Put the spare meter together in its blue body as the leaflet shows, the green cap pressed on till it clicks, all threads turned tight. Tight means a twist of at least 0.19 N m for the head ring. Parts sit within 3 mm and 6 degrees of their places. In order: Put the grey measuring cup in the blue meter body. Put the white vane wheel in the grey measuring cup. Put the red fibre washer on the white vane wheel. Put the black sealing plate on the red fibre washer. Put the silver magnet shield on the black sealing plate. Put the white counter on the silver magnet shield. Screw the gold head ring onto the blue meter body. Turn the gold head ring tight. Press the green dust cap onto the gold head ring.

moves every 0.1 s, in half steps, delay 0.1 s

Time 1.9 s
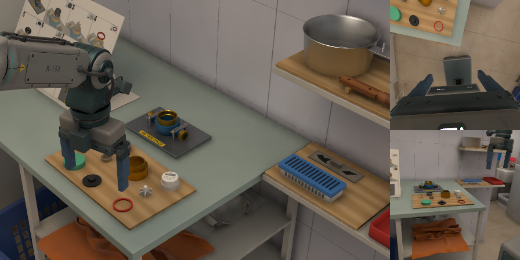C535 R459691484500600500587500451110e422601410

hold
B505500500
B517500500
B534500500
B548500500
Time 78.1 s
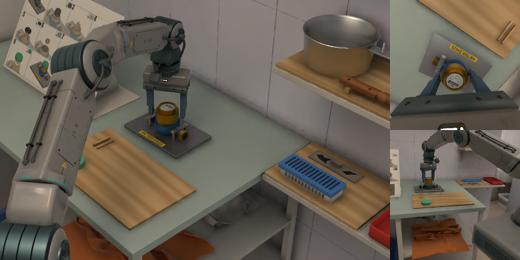C535 R486732601499600500402499519072e450656523

R500502498500494500500
R500502498500482500500
R500500498500458500500
R500500500500424500500
R500500500500398500500
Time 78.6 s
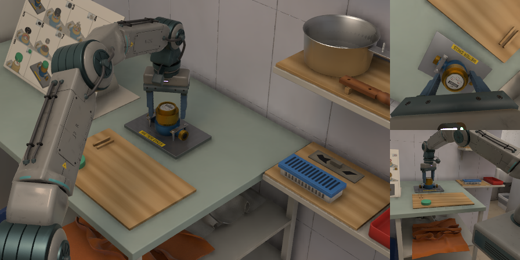C535 R486733601500600500400500499072e451655522

R500500500500386500500
R500498500500386500500
R500498500500384500500
R500500500498384501500
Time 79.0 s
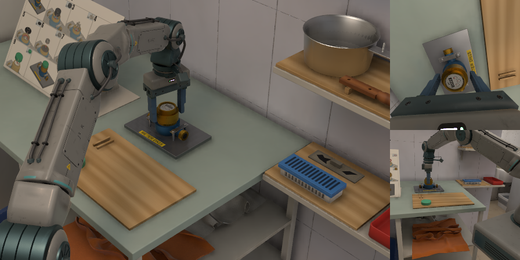C535 R486733601500600500429500430072e454654521

R500502500498384501500
R500502500500386502500
R500500500500386500500
R500498498500386500500
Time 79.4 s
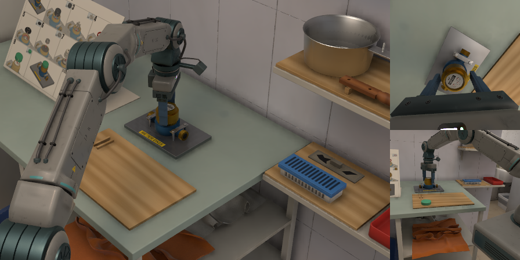C535 R486733601500600500501500400072e458654520

R500500500500384502500
R500500500500384502500
R500500500500384500500
R498500500500384500500
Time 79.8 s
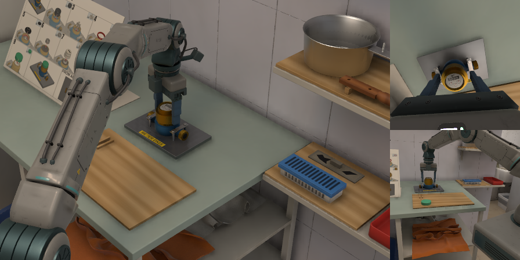C535 R486733601500600500572500431072e462653519

R500498500500386500500
R502500500500386502500
R500500500500384502500
R500500498498384500500
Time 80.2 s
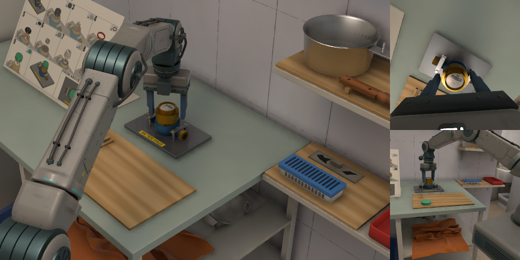C535 R486733601499600500600501503072e467654518

R500500500500384500500
R500500500500386500500
R500500500500386502500
R498500500500386500500
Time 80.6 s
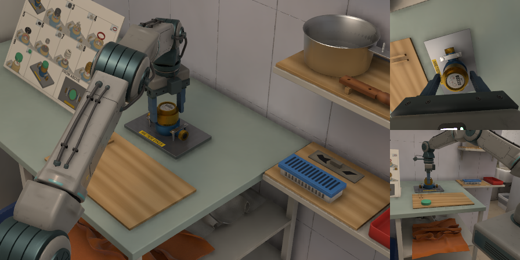C535 R486733601500600500568500573072e470655517

R498500500500384500500
R500500500500388500500
R500500500500398502500
R500500500500422502500
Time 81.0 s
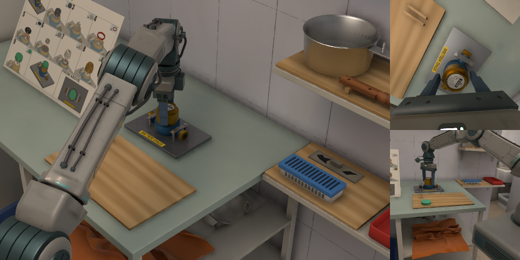C535 R486733601500600500497500600072e474656516

R500500500500456500500
R500500500
hold
hold
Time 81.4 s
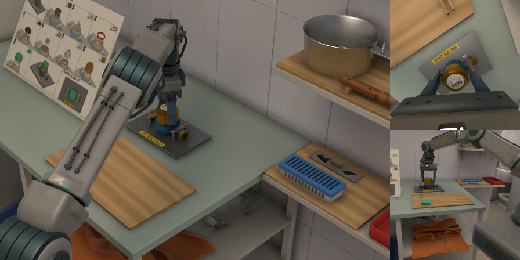C535 R486733601500600500469500595072e474656515

R500500500500500500478
R500500500
hold
hold
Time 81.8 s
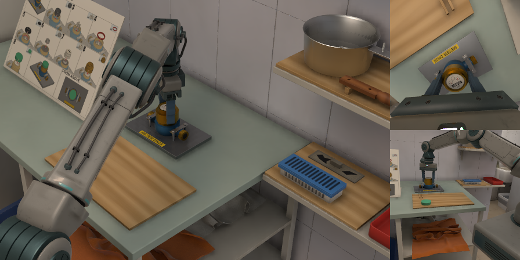C535 R486733601500600500469500595059e474656515

R500500500500502500500
R500500500500526500500
R500500498500556500500e500498500
R500500498500588500500
R500500498500608500500
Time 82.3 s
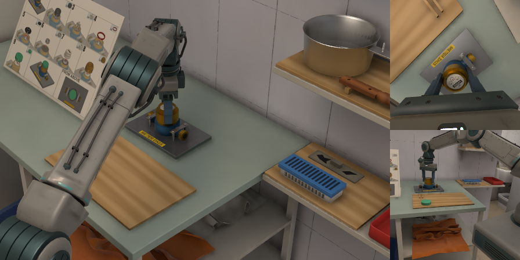C535 R486733601500600500502500600059e474656516

R500500498500620498500
R500500498500622498500
R500500498500622498500
R500500498500622498500
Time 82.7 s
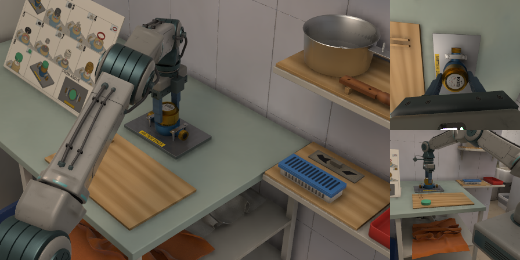C535 R486733601499600500575501566059e470655517

R501500496500622498500
R501500496500622498500
R501500496499622498500
R501500496499622498500
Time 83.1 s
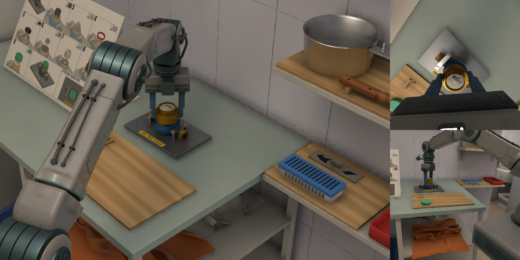C535 R486733601499600500599501488059e466654518

R499500496499622498500
R499498496499622498500
R499498496499622498500
R499498496499622498500
